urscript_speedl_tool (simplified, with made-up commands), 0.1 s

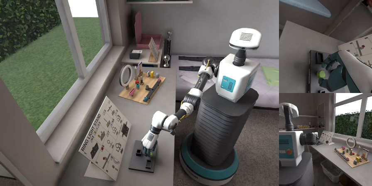R 28 943 603, 0 100 0, -65 0 -76, 29, tips 15 25 125, 24 69 126, 6 69 125, -10 40 66, -21 39 59. Base. Camera 1002, -3 63 78, 100 4 0

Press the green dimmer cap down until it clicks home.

speedl(in_tool([0.004, 0.006, 0.005, 0.00, 0.00, 0.00]), a=5)
rq_move(176)
set_thumb([0.000, 0.000, 0.000])
set_index([0.000, 0.000, 0.000])
set_middle([0.000, 0.000, 0.000])
set_ring([0.000, 0.000, 0.000])
set_little([0.000, 0.000, 0.000])
set_base([0.000, 0.000, 0.00])
